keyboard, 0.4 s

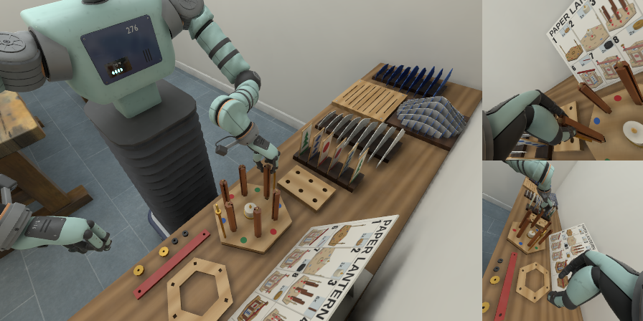R -289 399 171, 0 100 0, 100 0 8, 16, tips 13 20 104, 13 60 105, 5 36 62. L 39 523 437, 3 100 1, -96 3 29, 7, tips 14 -26 105, 13 -52 106, 5 -38 53. Base. Camera 689, -5 74 67, 100 7 0

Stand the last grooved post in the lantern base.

L> f10 x7
